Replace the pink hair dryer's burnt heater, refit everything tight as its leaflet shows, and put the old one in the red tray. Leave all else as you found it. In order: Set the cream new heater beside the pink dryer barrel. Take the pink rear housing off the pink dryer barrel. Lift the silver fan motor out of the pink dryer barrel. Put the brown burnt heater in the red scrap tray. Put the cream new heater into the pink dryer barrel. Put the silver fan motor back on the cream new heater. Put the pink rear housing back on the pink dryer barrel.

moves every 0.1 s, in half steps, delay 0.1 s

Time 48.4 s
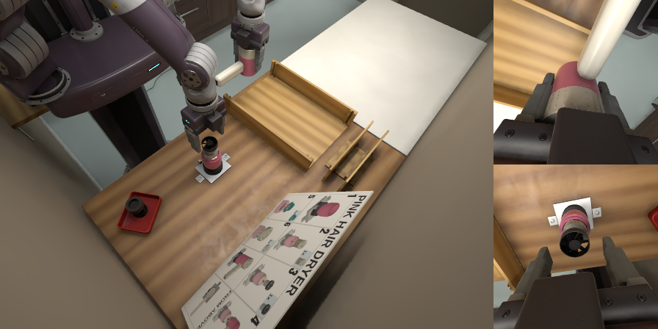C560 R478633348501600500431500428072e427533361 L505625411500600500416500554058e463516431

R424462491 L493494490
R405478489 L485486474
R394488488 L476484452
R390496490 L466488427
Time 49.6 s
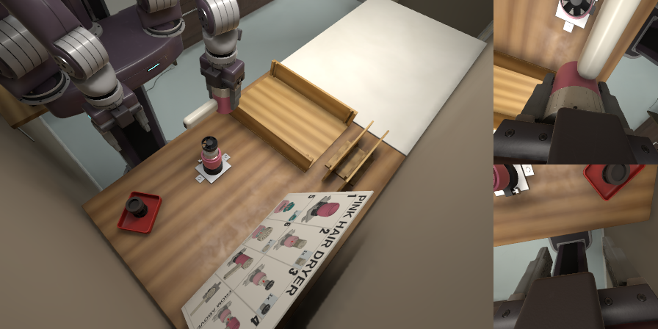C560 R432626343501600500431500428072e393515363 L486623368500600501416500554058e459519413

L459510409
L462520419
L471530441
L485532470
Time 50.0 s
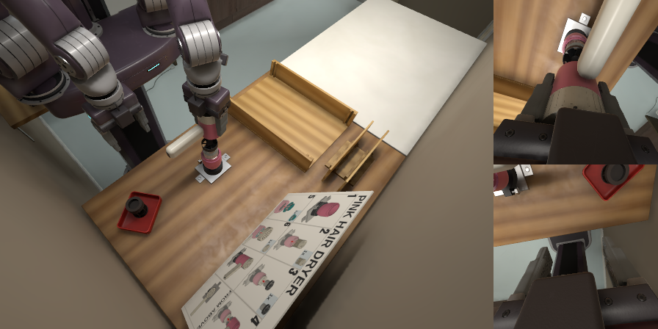C560 R432626342500600500431500428072e393515363 L478626350500600501416499554058e457525400

L495526489
hold
L499502503
hold
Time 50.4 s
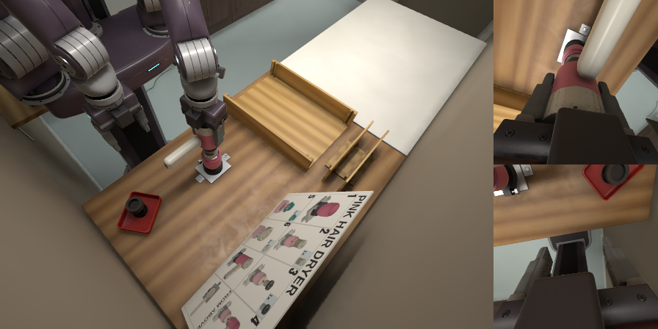C560 R432626343500600500431500428072e393515363 L477630347500600500416500554058e458529396

L498498501
L498504501
L499516503
L499530503
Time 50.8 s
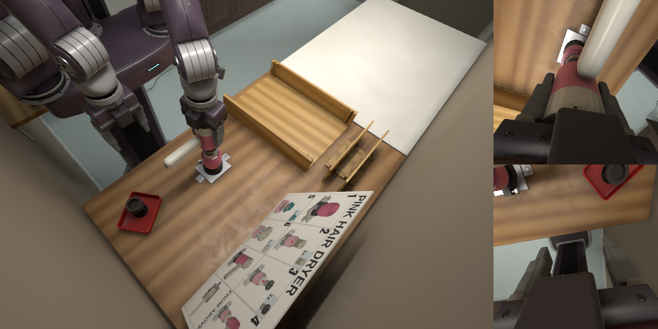C560 R432626342500600500431500428072e393515363 L477632347500600500416500554058e458529396

L501542502
L499546503
L499544503
L497536504
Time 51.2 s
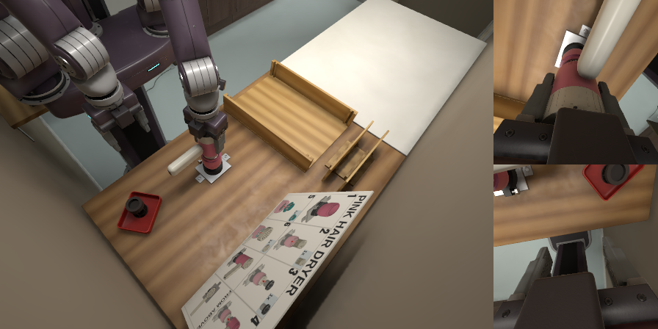C560 R432626342500600500431500428072e393515363 L478641347500600500416499554058e460533392

L499528503
L499520503
L498516501
L498512501
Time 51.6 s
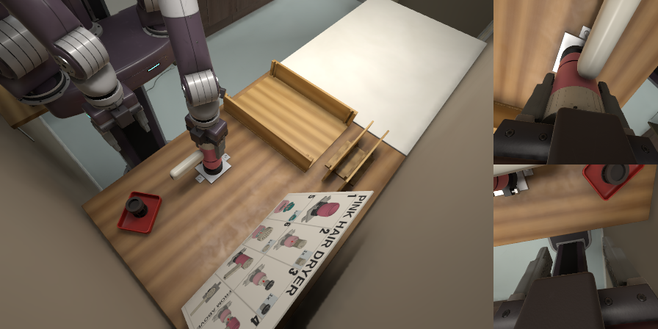C560 R432626342500600500431500428072e393515363 L477647347500600500416500554058e461537389

hold
hold
hold
L498508501
L498514501
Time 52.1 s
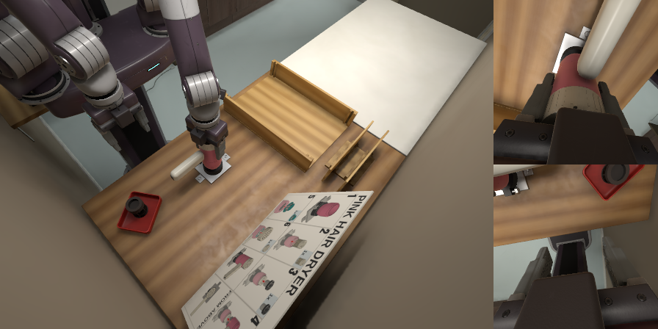C560 R432626343500600500431500428072e393515363 L478648347500600500416500554058e461538389

L498520501
L498526501
L498526501
hold
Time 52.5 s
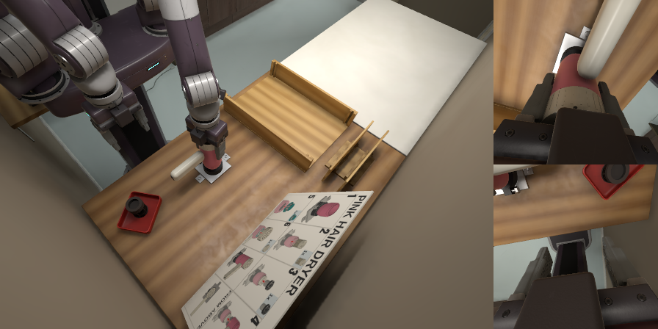C560 R432626343500600500431500428072e393515363 L478648347500600499416500554058e461538388

hold
L496516502
L496508502
L496500502
L496492502
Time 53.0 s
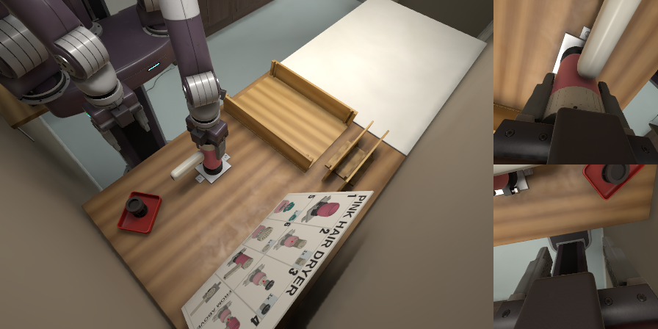C560 R432626343500600500431500428072e393515363 L478648347500600499416500554058e461538389

hold
hold
hold
hold
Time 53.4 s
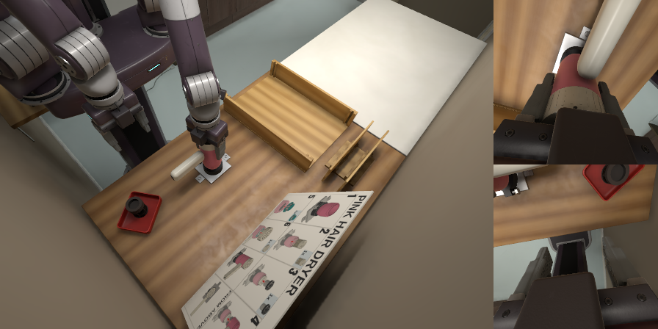C560 R432626342500600500431500428072e393515363 L478648347500600499416500554058e461538389

L498492501502500499536
hold
hold
L498498501
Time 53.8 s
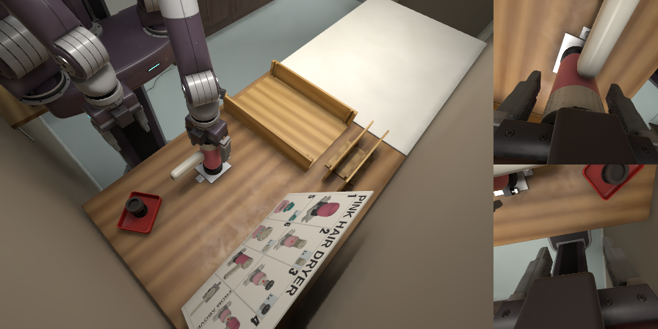C560 R432626343500600500431500428072e393515363 L477647347500600500416500554094e461537389

L498496501
L499478503
L499456503
L501432502
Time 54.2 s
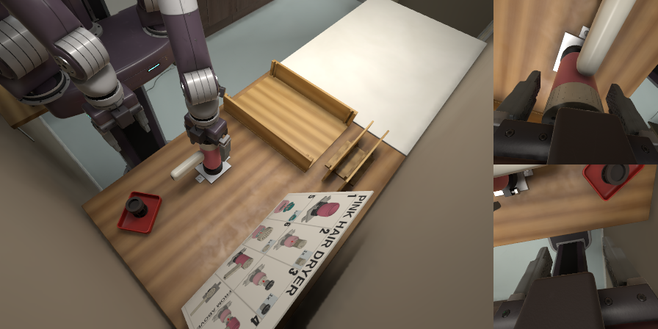C560 R432626342500600500431500428072e393515363 L477644347500600500416500554094e460536390

L499418503
L499412503
L499414507
L502426526
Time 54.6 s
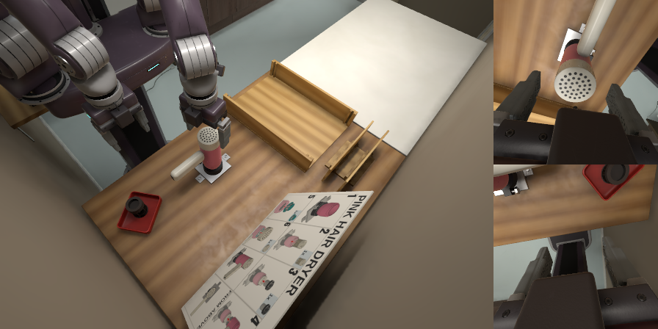C560 R432626343500600500431500428072e393515363 L477627347500600500416500554094e457528397

L501442547
L502460566
L501474578
L501488573
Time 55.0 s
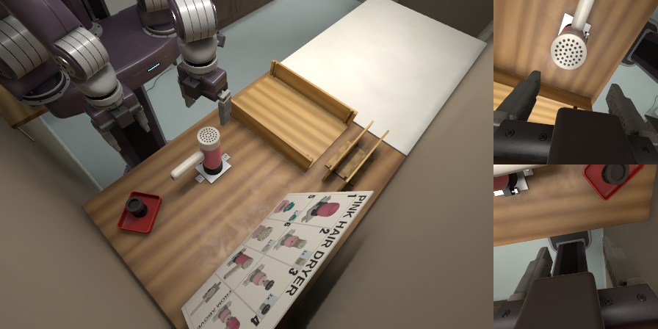C560 R432626342500600500431500428072e393515363 L478616357500600499416500554094e455520408

L501496555
L500500531
hold
hold
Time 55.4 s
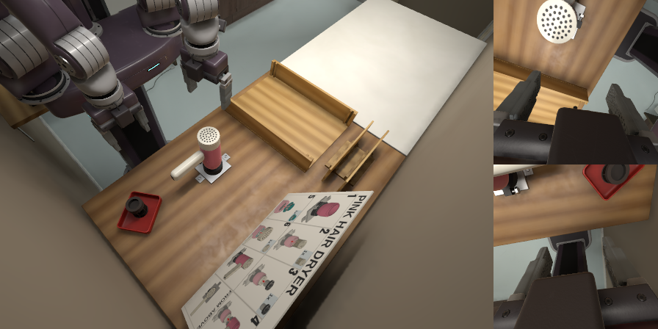C560 R432626343500600500431500428072e393515363 L478615367500600500416500554094e453517416

hold
L499498503
hold
hold
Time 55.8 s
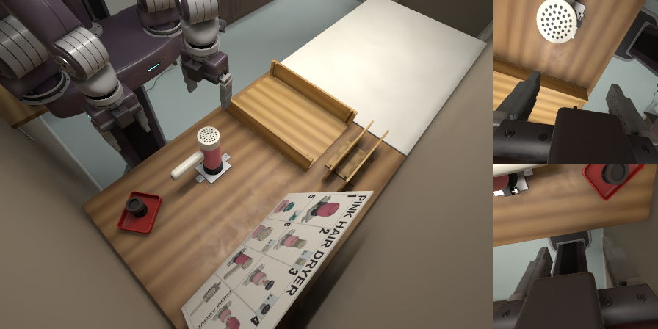C560 R432626343500600500431500428072e393515363 L478615367500600500416500554094e453517416

hold
hold
hold
hold
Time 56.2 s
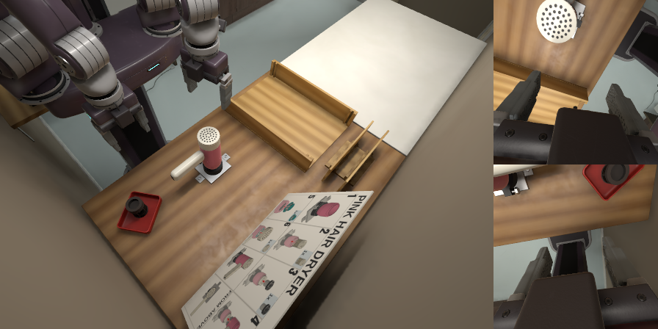C560 R432626343500600500431500428072e393515363 L478615367500600500416500554094e453517416

done
